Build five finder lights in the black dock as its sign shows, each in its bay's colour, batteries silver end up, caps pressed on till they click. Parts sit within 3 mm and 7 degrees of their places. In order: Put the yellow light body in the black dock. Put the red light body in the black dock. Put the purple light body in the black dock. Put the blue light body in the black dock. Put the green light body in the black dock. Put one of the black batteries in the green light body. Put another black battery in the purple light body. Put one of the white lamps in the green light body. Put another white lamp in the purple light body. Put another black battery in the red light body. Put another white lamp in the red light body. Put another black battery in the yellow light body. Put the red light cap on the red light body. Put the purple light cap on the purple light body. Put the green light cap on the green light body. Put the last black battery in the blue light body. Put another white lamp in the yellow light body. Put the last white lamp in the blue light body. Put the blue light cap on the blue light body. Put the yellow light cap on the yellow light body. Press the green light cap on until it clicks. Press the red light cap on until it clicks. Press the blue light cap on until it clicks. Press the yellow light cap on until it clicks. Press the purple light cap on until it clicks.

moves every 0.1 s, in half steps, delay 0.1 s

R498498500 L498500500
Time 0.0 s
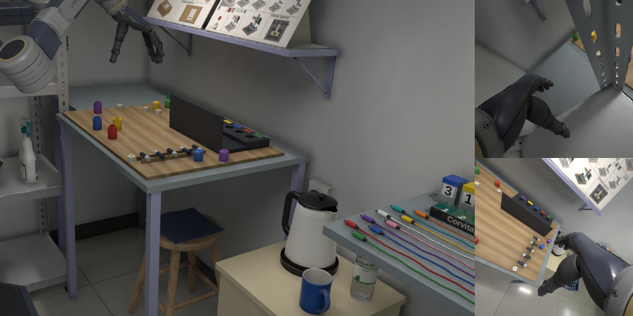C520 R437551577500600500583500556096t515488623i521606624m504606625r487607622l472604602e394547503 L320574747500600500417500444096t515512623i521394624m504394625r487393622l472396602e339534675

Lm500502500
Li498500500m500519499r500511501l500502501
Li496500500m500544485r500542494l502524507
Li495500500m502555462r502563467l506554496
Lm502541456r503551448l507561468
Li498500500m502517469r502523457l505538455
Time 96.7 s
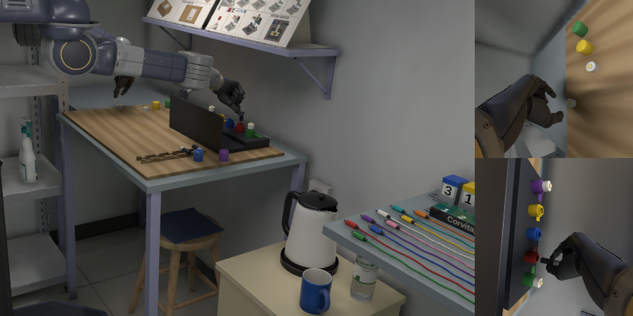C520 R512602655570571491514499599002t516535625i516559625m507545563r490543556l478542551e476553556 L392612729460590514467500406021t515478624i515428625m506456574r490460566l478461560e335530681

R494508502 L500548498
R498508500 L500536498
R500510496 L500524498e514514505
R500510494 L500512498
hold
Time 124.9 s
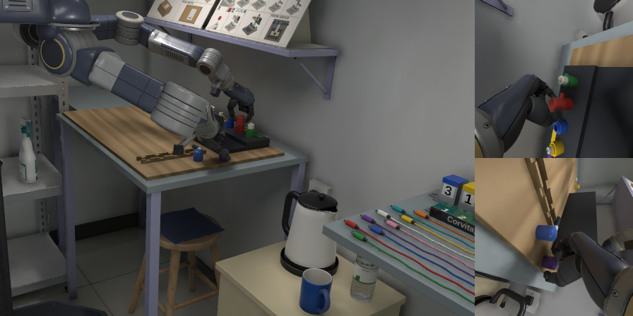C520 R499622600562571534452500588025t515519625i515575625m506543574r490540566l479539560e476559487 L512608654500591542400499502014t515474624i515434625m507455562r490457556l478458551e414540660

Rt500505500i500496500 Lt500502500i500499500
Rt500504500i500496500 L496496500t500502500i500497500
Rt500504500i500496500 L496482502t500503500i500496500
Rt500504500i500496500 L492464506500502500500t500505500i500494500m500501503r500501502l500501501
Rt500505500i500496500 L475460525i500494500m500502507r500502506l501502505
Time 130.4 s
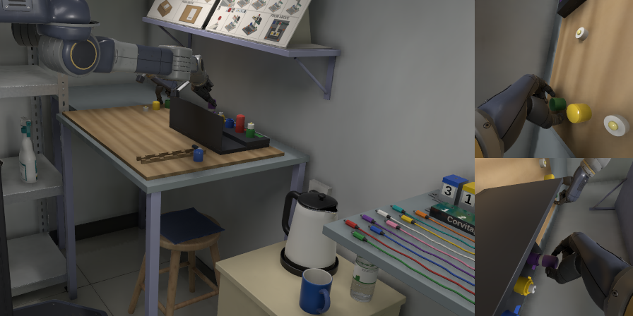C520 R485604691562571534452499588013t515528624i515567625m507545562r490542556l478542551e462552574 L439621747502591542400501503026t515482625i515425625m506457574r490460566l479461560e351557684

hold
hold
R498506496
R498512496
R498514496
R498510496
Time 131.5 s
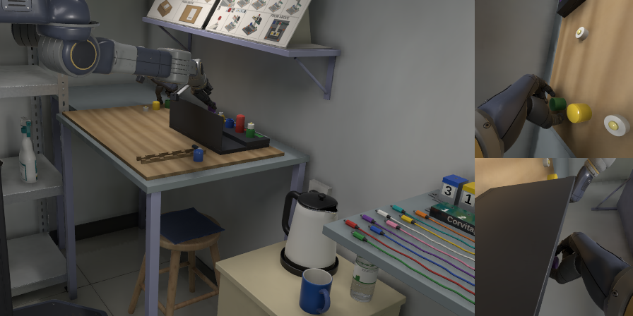C520 R485607691562571534452499588013t513528624i515567625m507545562r490542556l478542551e461554575 L439621747502591542400501503026t515482625i515425625m506457574r490460566l479461560e351557684

hold
R500502494500498500500t502508498i501491498r500501500 L500498496500498500500t500495500i500503501
Rt501503499i501497499r500501500 Lt500494500i500504501
R500500494t500499500i500501500r500499500 L500496498500498500500t500494500i500504500
R500498494t501498500i500502500r500499500 Lt500495500i500507500
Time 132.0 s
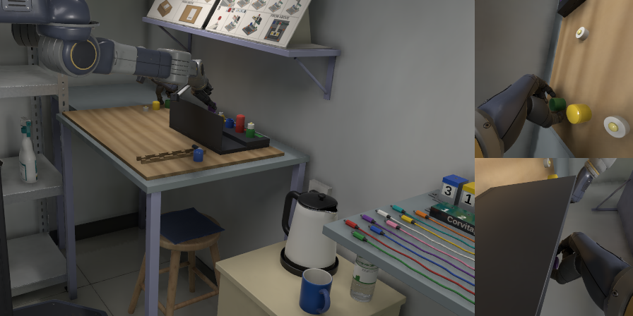C520 R485608691561571535452499587014t513527624i515568625m507545562r490543556l478542551e461554575 L439621747502591542400501502020t515477625i515427626m506457574r490460566l479461560e351557684

R498482494t501497500i500503500 Lt500495500i500506500
R498460494500502500500t500496500i500504500 L498498496t500495500i500506500
R497440488500506504500t501492500i500506500m500499505r500500503l501499504e514462493 Lt500498499i500503499
R499432478503508510500m500498507r500499503l500499503e525456480 Lt501494498i501507498m500500499r500500499l500499499
R500448462505512518500m500499508r500499507l501498506 Lt501490497i501511497m500500497r500500497l501500497
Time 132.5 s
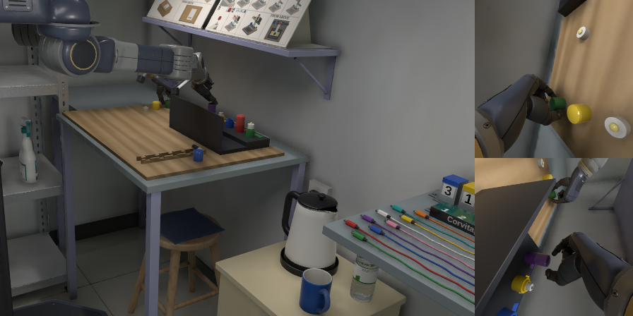C520 R485598690561572533454497589024t514521624i515574625m507544565r490542558l478541553e466547572 L439621747501591542400501502015t515474625i515432626m507457574r490460566l479461560e351557684

R501470450506518526500m500500506r500499505l500499503 Lt502488497i502512497l501500497
R501480444506520530500t501500500m500500505l500500503 Lt501488497m500500497r500500497l501499497
R501482444508520532500t501500500r500500502l500500502 Lm500500497r500500497l501500497
R501484444506520530500r500500502 Lm500500497r500500497l500500498
R501484446506518530500r500500502e527492454 L500494496m500500497r500500497l500500498
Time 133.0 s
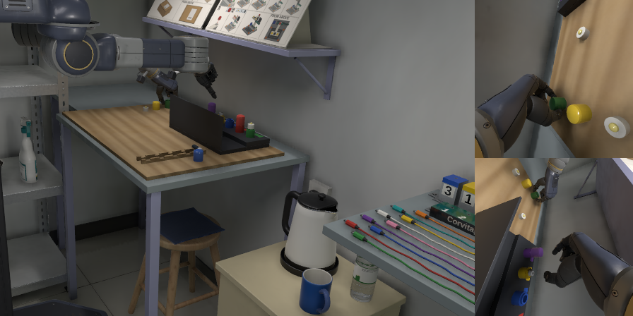C520 R485591675544585528475481595027t515518624i515576625m507543574r490541564l478540558e476543558 L439621747501591542400501502013t515473624i516433625m507456569r491460561l479461555e351557684

R501484446506518530500l501500501 L502480494502502500500
R501484444506520530500r500500501 L505464488m500500497r500499497l500499498
R501486444506520530500 L518450471
R501486444506520530500 L533444454m500500497l500499498
R501486444506520530500e517502445 L548452435m500499498r499499499
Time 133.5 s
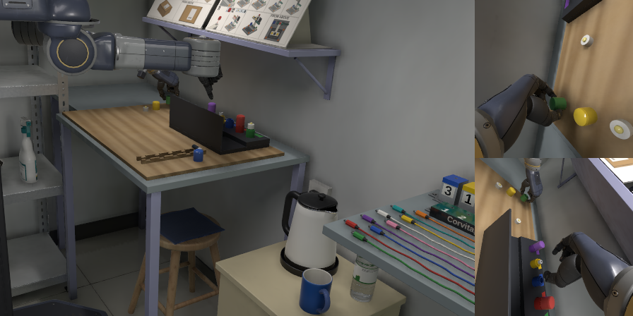C520 R485588662526592528497472596027t515518624i515576625m507543574r490541566l479540559e483543543 L442613743502590543400501503013t515473624i516433625m507456565r491459557l479460552e350550685

R503486444506520530500 L558460422e529452508
R503484446506520530500 L563468418e534450504
R501484446508518530500 L565472416m500499499r500499499l500499499e544454501
R501490444506518530500 L563476414e548464499
R503492444506520530500 L563476414498500500500e554470497
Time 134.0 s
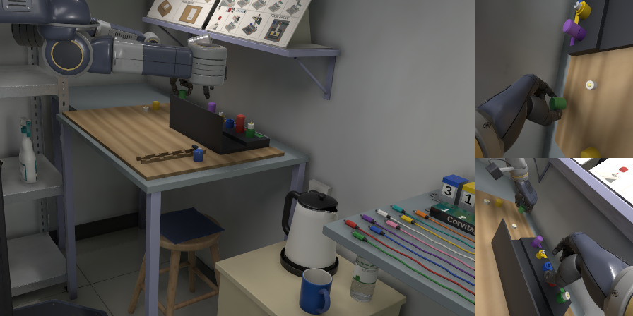C520 R484584647505595531523469592027t515518624i515576625m507543574r490541566l479540559e486545527 L458604722502590543400500503014t515473624i516433625m507455563r490458556l478459551e359537685

R501496444506520530500 L563476416e562476494
R501500444506518530500 L563476416e560476490
R503504444506518530500 L563478416e565484488
R501506444506520530500 L565478414e571486484
R501508444506520530500 L565484414e571490480
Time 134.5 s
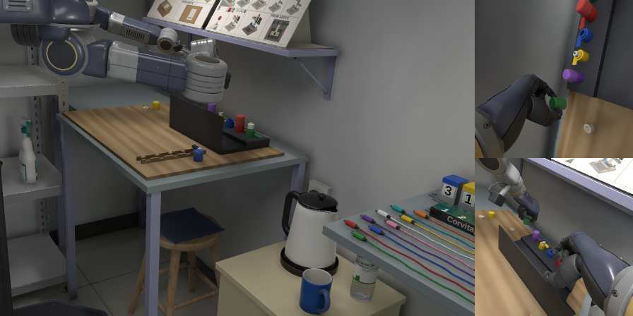C520 R484584632484591537548474584027t515518624i515576625m507543574r490541566l479540559e485552510 L476598699501591542400500503014t515473624i516433625m507455563r490458556l478458551e376530683

R501510444506518530500 L563492416e573496476
R501508446506518528500 L563496416
R501508446506520528500 L563498414
R499508444506520530500 L563500414e580506459
R499510444508518530500 L565500416
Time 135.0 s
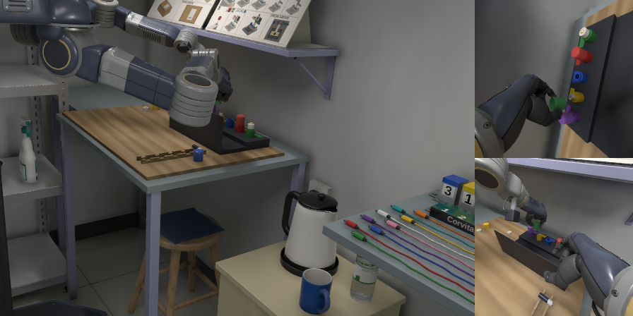C520 R484586617468582548569486571027t515518624i515576625m507543574r490541566l479540559e479560494 L494597676501591542400500503014t515473624i516433625m507455563r490458556l478458551e396530674

R499520446508518530500 L565498416
R499538450506518528500 L563500414e575514441
R498566466503512518500 L563500416e574514433
R497588484500506508500e469546488 L561502420e568518430
R498586496e478538499 L550508433e554520435
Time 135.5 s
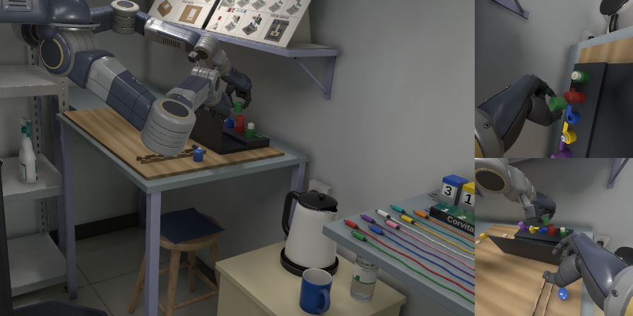C520 R484598605458570557580499560027t515518624i515576625m507543574r490541566l479540559e468573483 L513597652501591542400500503014t515473624i516433625m507455563r490458556l478458551e415534657

R498570500e484530505 L537514450e541520445
R496546500 L522514467
R496526500500500500500 L511508481
R498512500 L504502492
hold
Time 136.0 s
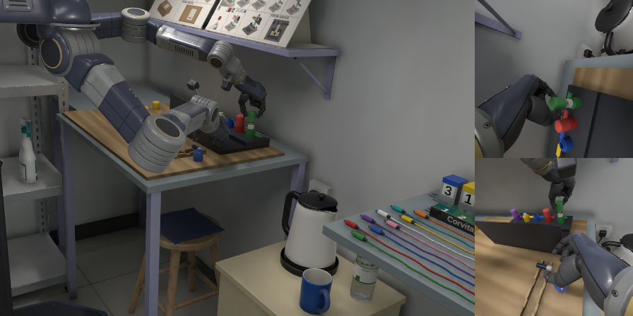C520 R484612605458570558581500559027t515518624i515576625m507543574r490541566l479540559e465578483 L521600642501591542400500503014t515473624i516433625m507455563r490458556l478458551e422537649

R496498502
R496498502
Lt502489498r500499500
hold
R496498502 L496498502
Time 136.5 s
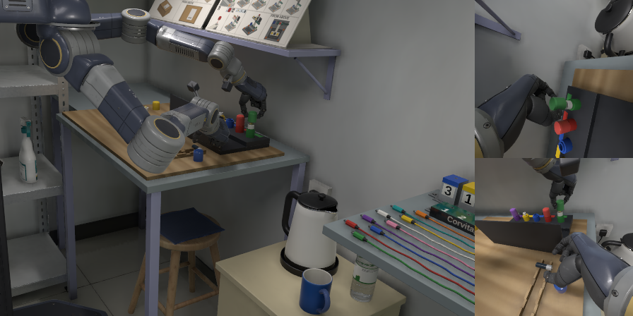C520 R484613605458570557581500559027t515518624i515576625m507543574r490541566l479540559e465578484 L521600642501591542400500503014t515473624i516433625m507455563r490457556l478458551e422537649

R496498504 L494498504
R496498504 L494498504
hold
hold
hold
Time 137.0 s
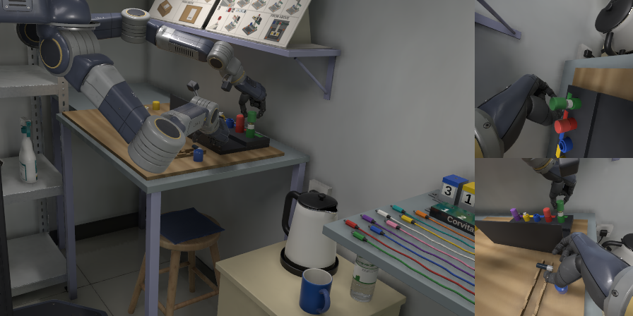C520 R484613606458570557581500559027t515518624i515576625m507543574r490541566l479540559e465579484 L521600642501591542400500503014t516473624i516433625m507455563r490457556l478458551e422537649

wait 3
R489508513t500504500i500496500 L496502502502500500500
R481518523 L496506502
R477528525t500504500i500496500 L496508502502500500500
R481532521498502498500t500504500i500496500 L496508502
R489530513i500496500 L498510500
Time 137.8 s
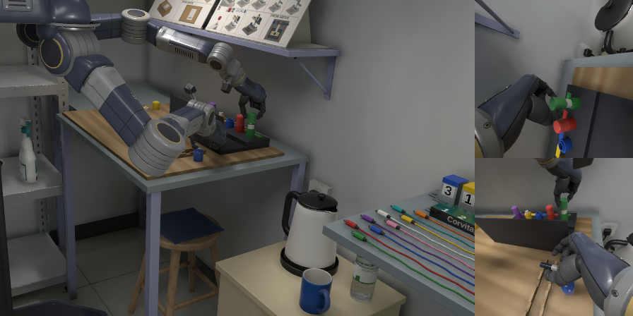C520 R481617610458570557581500559021t515522624i515572625m507543574r490541566l479540559e464584488 L521602643501590543400500503014t516473624i516433625m507455563r490457556l478458551e422538649

R494524504t500503500i500496500e500506508 L498512500
R496516500t500499500i499500500 L496508498
R498508500t500504499i500496499m500500499r500500499
R498504500t500502500i500499500m499500500r500499500
R498500500500500500500i501498500
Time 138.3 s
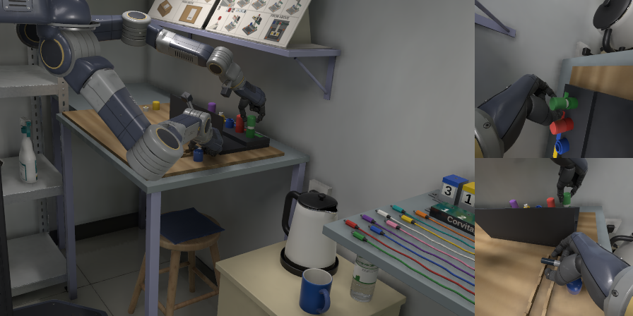C520 R480623611459571557581500559015t515526624i515567625m507543573r490541566l479540559e464585489 L521604642501590544400500503014t516473624i516433625m507455563r490457556l478458551e422539649

Rt500505499i501494499m500500499r500500498l500500499
Rt500500501i499500500m500500501r500501500l500500501
Rt500502500i500498500m500500501l500499500 L498500500
Rt500499500i500501500r500500501l500500501 L498506502
Rt500499500i500502500 L498512500
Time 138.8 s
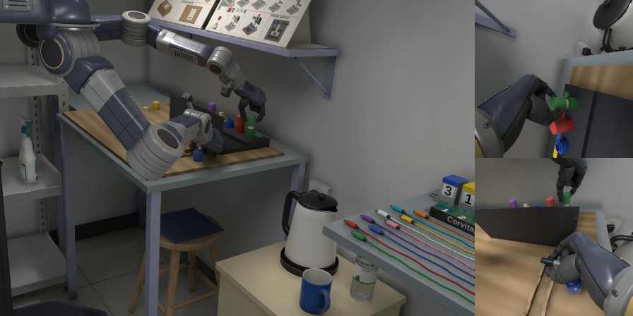C520 R480623611459571557581500559011t515528624i516565625m506543574r490541566l479539559e464585489 L521604643501590543400500503014t516473624i516433625m507455563r490457556l478458551e422540649

L496514500
L496512500
hold
L498502500
Lt500489497
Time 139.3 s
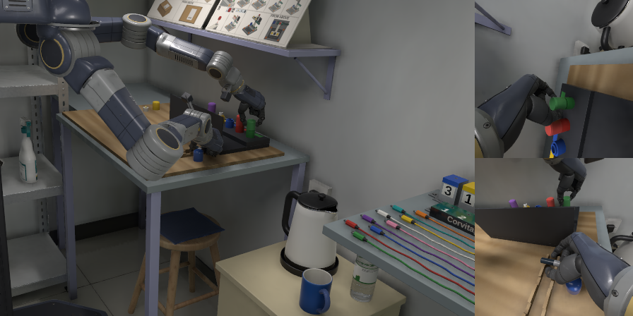C520 R480623611459571557581500559013t515527624i516567625m506543574r490540566l479539560e464585489 L521607643501590543400500503014t516473624i516433625m507455563r490457556l478458551e422541648

hold
hold
hold
Rt500504500i500498500 L496498500500498500500t501492498i501509498
R496498500502500498500t500505500i500497500 Lt500497499i500503499
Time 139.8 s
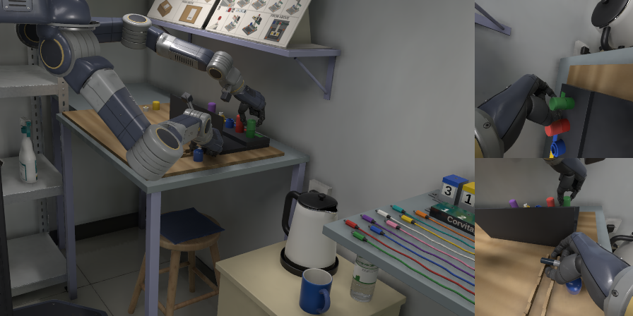C520 R480623611459571557581500559013t515527624i516567625m506543574r490540566l479539560e464585489 L521608643501590543400500503014t515473624i516433625m507455563r490457556l478458551e422541648

L496498500500498500500t500501500i500499500
Rt500504500i500497500 L496496500t500502500i500498500
R498500500t500504500i500497500 L496482502500502500500t500503500i500497500
L490466507t500504500i500496500
Rt500504500i500497500 L469460522t500507500i500494500m500501505r500500503l500502504e474468536
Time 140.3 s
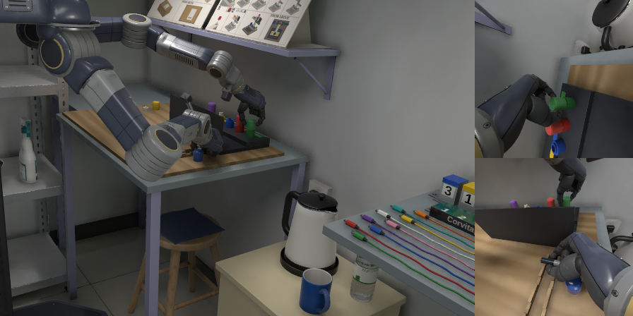C520 R480623611459571558581499559004t515534624i516563625m506543574r490540566l479539560e463585489 L521605643501590544400500503019t515476624i515430625m507455563r490457556l478458551e422539649

R496494500t500504500i500497500 L448464539m500502507r500501504l500501503e459464555
R496480500t500501500i499500500 L431478554m500502507r500502507l501502506e446470565
R498460502498500502500t500504498i500496498m500500499r500500499l500500499 L422492563m500500506l501501503e432476570
R498438502t501507497i501492497m500500497r500500497l501500497 L418502567m500500505r500500503l500500502e428482566
R496420502 L418506567r500500502l500500502e425490561
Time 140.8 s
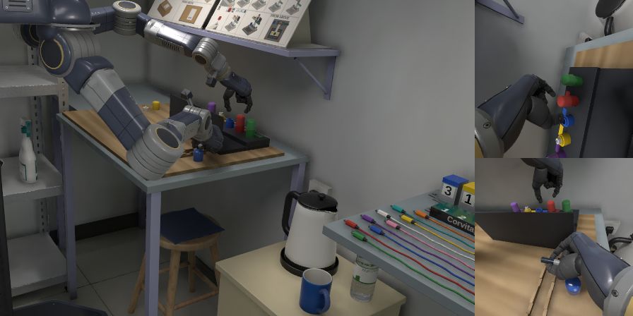C520 R480617611459571557581500559002t515536624i515561625m506543574r490540565l478539559e466582489 L505599656501590544400500503026t515482624i515425625m507457572r490459563l479461556e406531667

R500406508496498494500t501507498m500500497r500500497l501500497 L418508565r500500502l500501502e421492555
R503402516493494486500m500500497r500500497l500500498 L418508563l501501503e423492547
R506420530489490479500m500500497l500500498 L418512563r500501501e420494541
R510442539484488475500m500500497r500500497l500500498 L418512565r500501501e420496535
R513456543482486473500 L420512567e420496529
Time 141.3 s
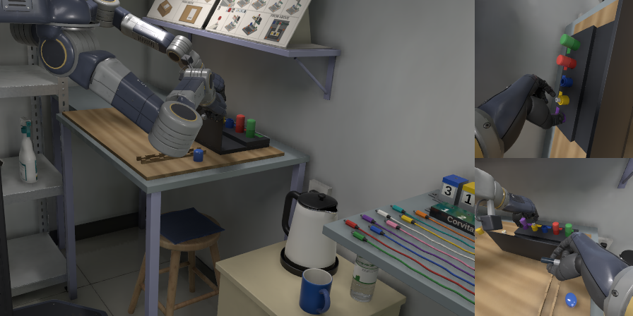C520 R482594616465579550577495563001t515536624i516561625m506544569r490540561l479540555e478567497 L482602674501590543400500503027t515482624i515425625m507457574r490460565l479461560e383529680

R513466543482486471500m500500497r500501497l500501498 L420510565e419494523
R511474543484488469500 L418510563e419494517
R511478543484488469500m500500497l500501498 L418510563e422492511
R510486541484486471500t500507498m500500497r499501499 L418512563498500500500e420494507
R512496541484486471500 L420510563e426490500
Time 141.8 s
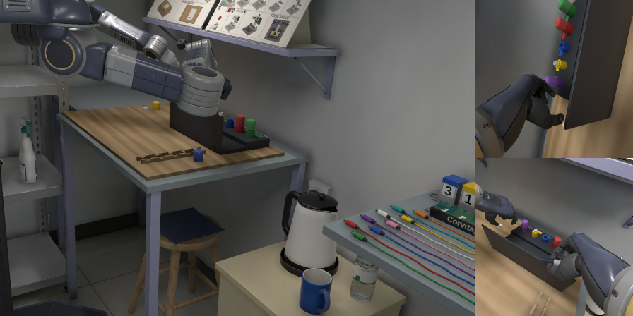C520 R487587629486594530564486575001t515536624i516561625m506544564r490541557l478541552e485551515 L458606695501590543400500503027t515482624i515425625m507457574r490460566l479461560e360527684

R512504541484488471500 L420512563e432492496
R510510539482488471500t501507498m500501499r500501499l500501499 L420510563e428512496
R510514539482486469500 L420510563
R510516541484486469500 L420510563
R512514541484488471500 L420510563
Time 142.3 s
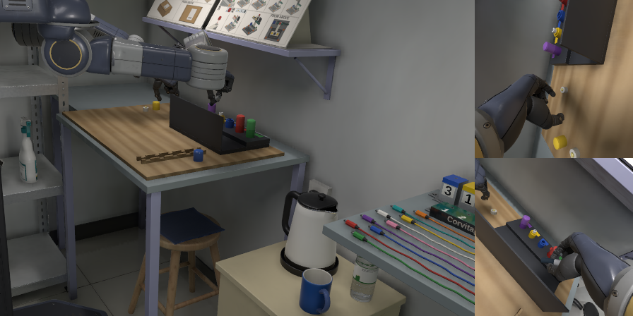C520 R491590639508599515551483584002t515536624i516561625m506545563r490542556l478542551e485544532 L438609711501591543400500503027t515482624i515425625m507457574r490460566l479461560e340527682

R512514539484488471500 L423510561
R510516537484486471500 L433508552
R510516539482486471500e482488561 L446506539
R512516539482488471500e476490564 L463504524
R512516539484488469500e474492562 L479500513
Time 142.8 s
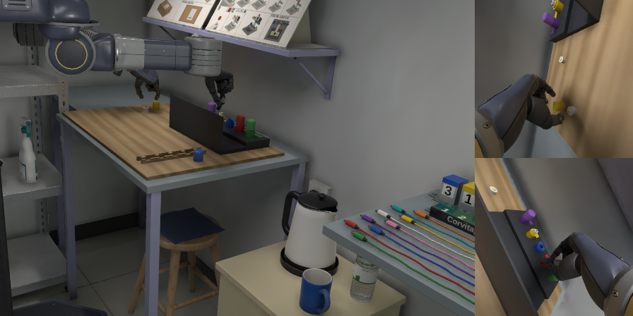C520 R495594651534594501535486593002t515536624i516561625m506545563r490542556l478542551e481540549 L420612726501591542400501502027t515482624i515425625m507457574r490460566l479461560e327534679

R512518537484486469500 L490498507
R512516537484486471500
R510518537484486471500
R510518537484488471500
R508518532487490477500
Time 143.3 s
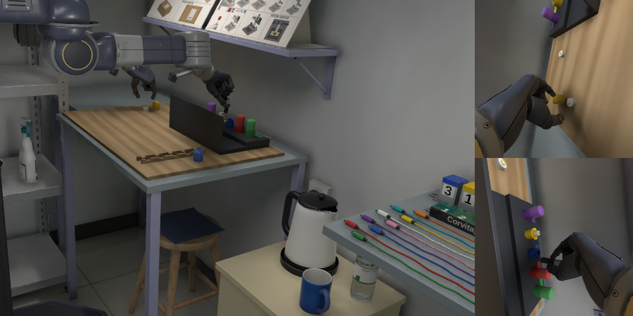C520 R500599662559580493520494598002t515536624i516561625m506545563r490542556l478542551e472542565 L418612727501590543400500503027t515482624i515425625m507457574r490460566l479461560e326535678

R507516524491490481500
R505514514493494486500
R502508506496496492500
R500502500
hold
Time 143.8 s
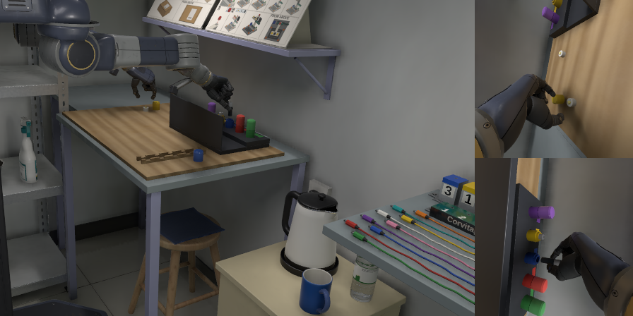C520 R502602667570571490513500599002t515536624i516561625m506545563r490542556l478542551e467544570 L418612727501590543400500503027t515482624i515425625m507457574r490460566l479461560e326535678

hold
hold
hold
R500500494 L502498494
hold
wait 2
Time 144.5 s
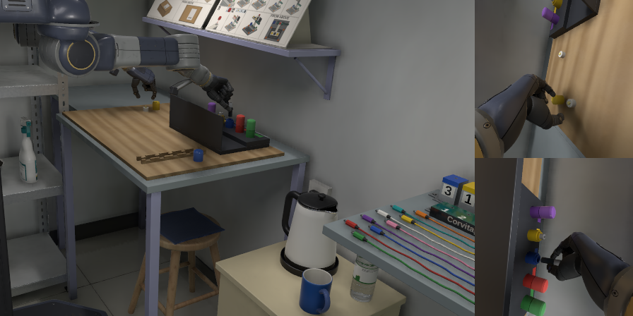C520 R502603667570571491513500599002t515536624i516561625m506545563r490542556l478542551e468544570 L418612727501590543400500503027t515482624i515425625m507457574r490460566l479461560e326535679

hold
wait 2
R500504494504500500500 L500512496t500499500i500501500
R500510494506500500500 L500528496500502500500t500494499i500506499m500500499r500500499l500499499e508518506
R500512494504500500500 L500536496t500497500i500503500m499500500r499500500l500499500
R500510496 L500538498t500497500i500502500
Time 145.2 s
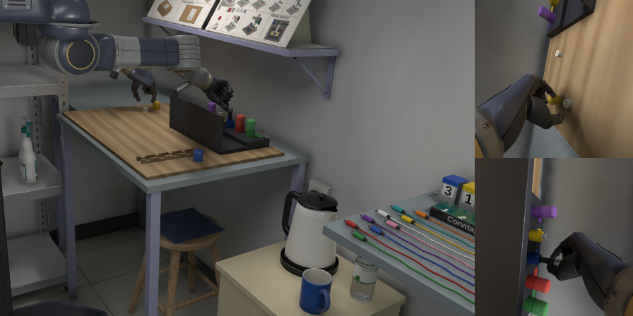C520 R502604667570571493513497599002t515536624i516561625m506545563r490542556l478542551e468545569 L419617727502591542400500504021t515479624i515429625m506457574r490460565l479461559e327538679

R500506496 L500532498t501494499i501505499m500500498r500499498l500500499
L500522496t501500500i500501500m500500501r501500500l500501500
L498512496t500496500i500505500m500500499r500500499l500500499
L498506496t499502501i499498501m500500502r500500501l500500501
L500502498
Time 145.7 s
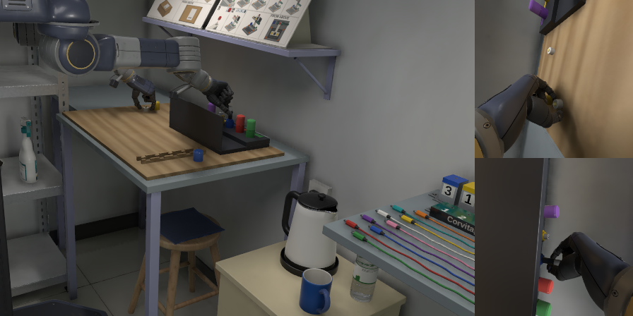C520 R502606667570571493513497599002t515536624i516561625m506545563r490542556l478542551e468546569 L418623727502591543400500504016t515475624i516431625m506457573r490460565l478461559e328542680

Lt500502500r500500501
hold
hold
R498506498
R498514498
R498512496
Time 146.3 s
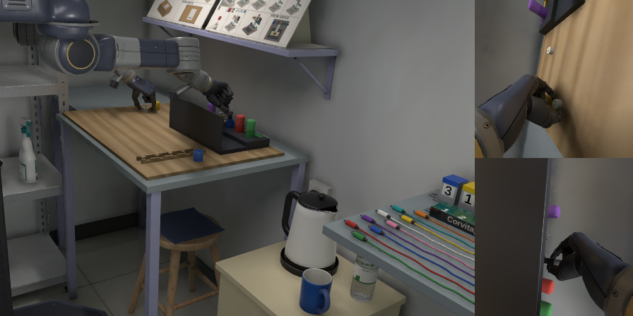C520 R502607667570571493513497599002t515536624i516561625m506545563r490542556l478542551e468547569 L419623727502591542400500504019t515477624i515429626m506457575r490460566l478461560e328542680

R500506496
hold
hold
hold
Rt500504499i500497499 L500498496500498500500t500495500i500506500
R498498496502498500500t500501500i500499500
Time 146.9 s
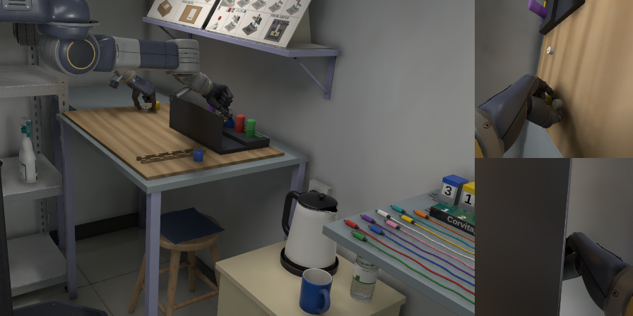C520 R502608667570571493513497599002t515536624i516561625m506545563r490542556l478542551e468547569 L419623727502591542400500503019t515477624i515429626m506457575r490460566l478461560e328542680

Rt500498500i500501500 L500498498500498500500i500506499
R500496496t500497500i500503500 Lt500497500i500507499
R498480492t500496500i500504500e502486502 Lt500497500
R495464484500504502500t500490500i500508500m500500502r500499502l500499501e508476496 Lt500497500i500504500
R490456463500506504500t500486500i499511500m500497504r500497503l501497503e522468473 Lt500499500i500501500
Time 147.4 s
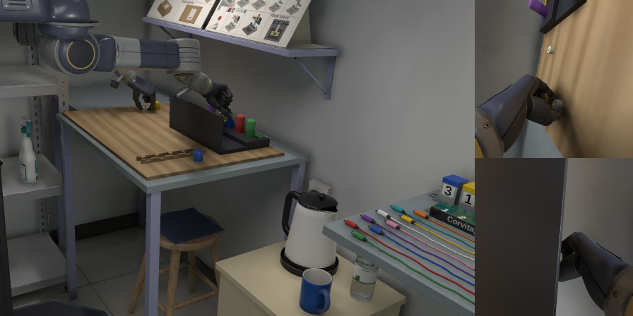C520 R502605666570571493513496599008t515532624i515565625m506545563r490542556l478542551e470544568 L419623727501591542400500502010t515472624i515438625m506457575r490460566l478461560e328541680

R482454439500506508500m500498508r500499506l500499504e535464454 L500494494t501495499i501504499m500500498r500500499l501500499e502504502
R479454421503506512500m500499507r500499504l500499503e540460437 L502480494500502500500t501492498i501507498m500500497r500500497l501500497e500488502
R475456409503508512500m500501506r500500503l500501504 L508464492t500495499i500504499m500500497
R472456403501508514500m500501504r500500502l501499504 L523454483t500496499i500504499m500500497r500500497l500500497
R470458404501508514500r500500502l501499504 L542450469m500500497r500500497
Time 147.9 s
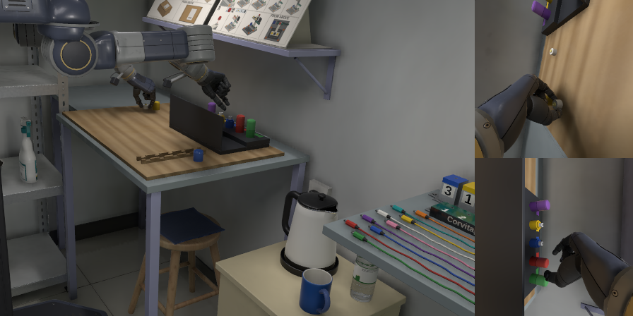C520 R496594647563577491519496598025t515519624i515575625m506543572r490540562l478540556e480534550 L420618726501591542400500503008t515471624i515438625m506457572r490460563l479461557e329536680

R472468403501508514500r500500502e522468427 L560454458m500500497r500499498l500499498e551442511
R472478401501508514500r500500502e518472425 L573462452e567446512
R472488399501510516500r500500502e515482423 L581470447e567466510
R472502399501510516500e511494421 L581476445e559502513
R472522405501508514500e508508427 L581478445e557516513
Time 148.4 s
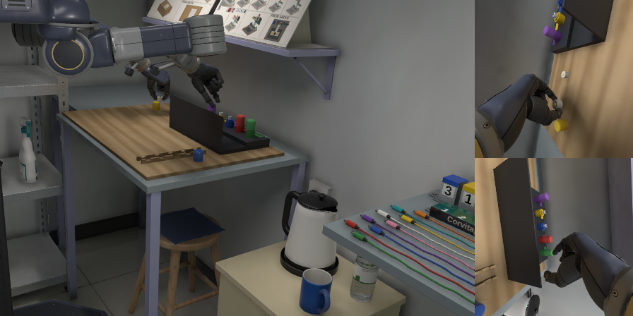C520 R487588618550586488528497596026t515519624i515575625m506543574r490540566l479539560e485528528 L441608712501591542400500503009t515471624i515438625m506457569r490459561l479460555e345526683

R473544413501508512500e506522436 L579480447e565510510
R478568427501506510500e505538450 L581480447e572504506
R482580441500504508500e504546462 L583480445e576502501
R487574455500504508500e502544470 L581478445e576504497
R490558465500504506500 L581478447e582498491
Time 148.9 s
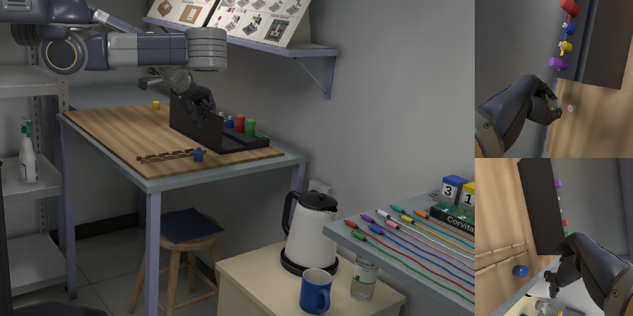C520 R482604601542590487532499595026t515519624i515575625m506543574r490540566l479539560e486538514 L462603699501591542400500503009t515471624i515438625m506457568r490459561l479460555e364527684

R490538475 L579482447
R493522484500500502500 L579482445502500498500
R498510492 L581492445
L579504447e585516473
L566514456e574516472
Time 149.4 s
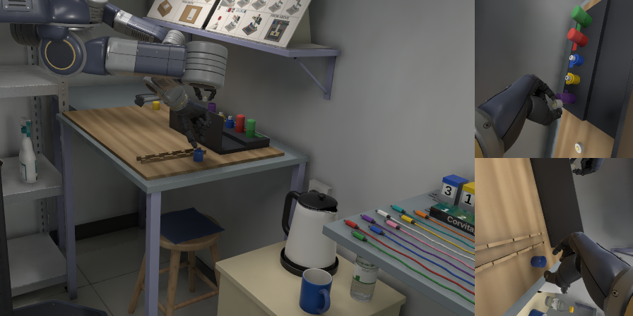C520 R480612596540591486534499594026t515519624i515575625m506543574r490540566l479539560e486542511 L484600685501591542400500503008t515471624i515438625m506457568r490459561l479460555e386529679

L548518467
L529516478500500500500
L515508489
L506502496
hold
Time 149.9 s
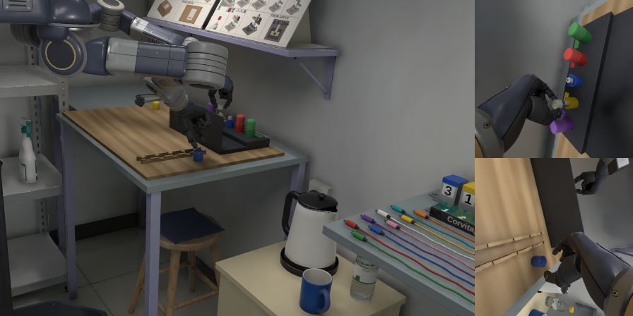C520 R480612596540591486533500594026t515519624i515575625m506543574r490540566l479539560e486542511 L495603678501591543400500503008t515471624i515438625m506457568r490459561l479460555e395532675

R498500498
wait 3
R498500500
L496500500
hold
R498498500
hold
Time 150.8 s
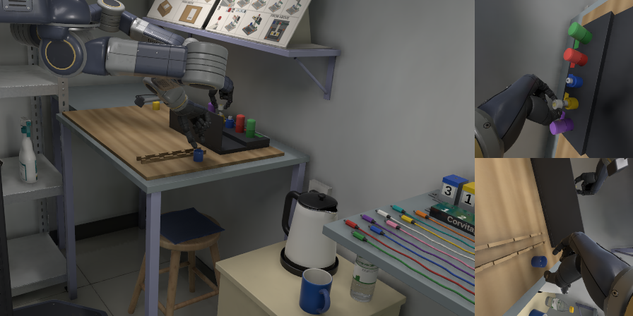C520 R480612596540591486533500594026t515519624i515575625m506543574r490540566l479539560e486542511 L495604679501590543400500503008t515471624i515438625m506457568r490459561l479460555e395532675

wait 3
L498498498
hold
hold
L500502498498500498500
L502504500
L500506500498500498500
L500508498
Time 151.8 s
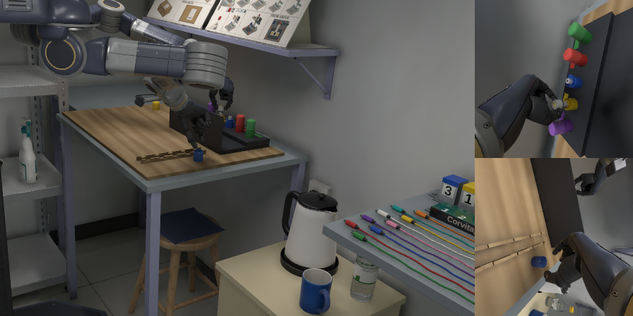C520 R480612596540591486533500594026t515519624i515575625m506543574r490540566l479539560e486542511 L495605678502591541400501503008t515471624i515438625m506457568r490459561l479460555e395534675

L498510498
L498512498
L498512498
L496510500
L496506500
